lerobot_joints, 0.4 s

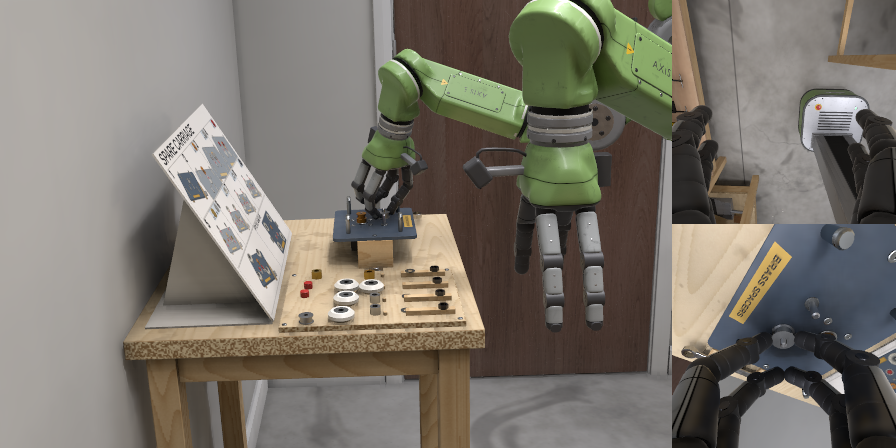R joints 10 -7 44 73 128 116 90, 538 -336 899, 21 -27 -94, 78 62 0, 18, tips 18 -17 147, 18 17 146, -18 7 143, -18 -7 143. L joints 29 -38 95 60 72 -161 133, 385 364 1009, 0 0 -100, 0 -100 0, 126, tips 18 74 147, 18 -74 147, -18 -74 147, -18 74 147. Torso joints 759. Base. Camera 584 1164 1336, 2 -95 -30, -100 -1 -5
{"right_j1.pos": 10.1, "right_j2.pos": -6.7, "right_j3.pos": 44.1, "right_j4.pos": 72.5, "right_j5.pos": 128.2, "right_j6.pos": 116.1, "right_j7.pos": 90.1, "right_grip.pos": 15, "right_thumb_x.pos": 18.3, "right_thumb_y.pos": -17.3, "right_thumb_z.pos": 146.6, "right_index_x.pos": 18.4, "right_index_y.pos": 17.1, "right_index_z.pos": 146.5, "right_middle_x.pos": -18.4, "right_middle_y.pos": 7.2, "right_middle_z.pos": 143.4, "right_ring_x.pos": -18.4, "right_ring_y.pos": -7.1, "right_ring_z.pos": 143.4, "left_j1.pos": 28.6, "left_j2.pos": -37.7, "left_j3.pos": 95.3, "left_j4.pos": 59.8, "left_j5.pos": 71.5, "left_j6.pos": -161.1, "left_j7.pos": 132.9, "left_grip.pos": 100, "left_thumb_x.pos": 18.4, "left_thumb_y.pos": 74.0, "left_thumb_z.pos": 146.6, "left_index_x.pos": 18.4, "left_index_y.pos": -74.1, "left_index_z.pos": 146.5, "left_middle_x.pos": -18.4, "left_middle_y.pos": -74.1, "left_middle_z.pos": 146.5, "left_ring_x.pos": -18.4, "left_ring_y.pos": 74.1, "left_ring_z.pos": 146.5, "t1.pos": 759.4, "forward.pos": 0.0, "left.pos": 0.0, "turn_left.pos": 0.0}

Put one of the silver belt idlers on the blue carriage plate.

{"right_j1.pos": 10.0, "right_j2.pos": -6.7, "right_j3.pos": 44.4, "right_j4.pos": 72.5, "right_j5.pos": 127.7, "right_j6.pos": 116.7, "right_j7.pos": 89.9, "right_grip.pos": 21, "right_thumb_x.pos": 18.3, "right_thumb_y.pos": -22.0, "right_thumb_z.pos": 146.6, "right_index_x.pos": 18.4, "right_index_y.pos": 21.9, "right_index_z.pos": 146.4, "right_middle_x.pos": -18.4, "right_middle_y.pos": 14.2, "right_middle_z.pos": 144.4, "right_ring_x.pos": -18.4, "right_ring_y.pos": -14.2, "right_ring_z.pos": 144.4, "left_j1.pos": 28.6, "left_j2.pos": -37.7, "left_j3.pos": 95.3, "left_j4.pos": 59.8, "left_j5.pos": 71.5, "left_j6.pos": -161.1, "left_j7.pos": 132.9, "left_grip.pos": 100, "left_thumb_x.pos": 18.4, "left_thumb_y.pos": 74.0, "left_thumb_z.pos": 146.6, "left_index_x.pos": 18.4, "left_index_y.pos": -74.1, "left_index_z.pos": 146.5, "left_middle_x.pos": -18.4, "left_middle_y.pos": -74.1, "left_middle_z.pos": 146.5, "left_ring_x.pos": -18.4, "left_ring_y.pos": 74.1, "left_ring_z.pos": 146.5, "t1.pos": 759.4, "forward.pos": 0.1, "left.pos": 0.0, "turn_left.pos": 0.0}
